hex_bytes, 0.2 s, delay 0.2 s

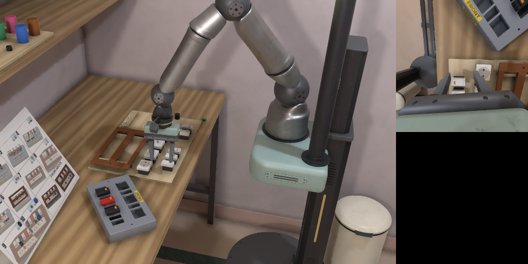R -101 913 1290, -2 99 -14, -99 0 14, 55. Base. Camera 996, 1 53 85, 100 -2 0

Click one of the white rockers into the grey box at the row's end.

7B77EE81F8087B983B80A800800800
